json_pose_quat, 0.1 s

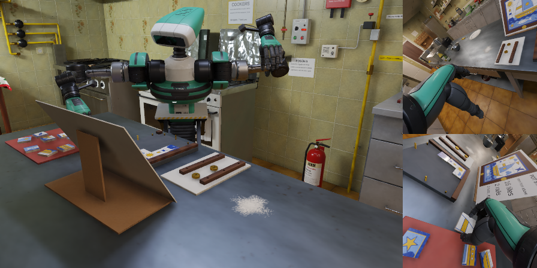R 489 -357 81, 1 1 -100, 78 63 1, 30, tips 15 13 125, 15 73 125, 6 44 64, -10 42 57, -21 41 52. L 379 366 307, 16 0 -99, -99 0 -16, 96, tips 15 12 123, 21 -106 124, 4 -106 125, -13 -107 122, -28 -104 102. Base. Camera 1627 68 468, -94 2 -34, 3 100 -1
{"right": {"position": [0.489, -0.357, 0.081], "rotation": [0.000, 0.432, 0.902, 0.007], "gripper": 0.030, "thumb": [0.015, 0.013, 0.125], "index": [0.015, 0.073, 0.125], "middle": [0.006, 0.044, 0.064], "ring": [-0.010, 0.042, 0.057], "little": [-0.021, 0.041, 0.052]}, "left": {"position": [0.379, 0.366, 0.307], "rotation": [0.057, -0.707, 0.703, -0.055], "gripper": 0.096, "thumb": [0.015, 0.012, 0.123], "index": [0.021, -0.106, 0.124], "middle": [0.004, -0.106, 0.125], "ring": [-0.013, -0.107, 0.122], "little": [-0.028, -0.104, 0.102]}, "base": [0.000, 0.000, 0.000]}

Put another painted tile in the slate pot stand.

{"right": {"position": [0.502, -0.291, 0.081], "rotation": [0.000, 0.420, 0.907, 0.007], "gripper": 0.015, "thumb": [0.016, 0.027, 0.123], "index": [0.016, 0.060, 0.123], "middle": [0.006, 0.045, 0.062], "ring": [-0.011, 0.043, 0.056]}}
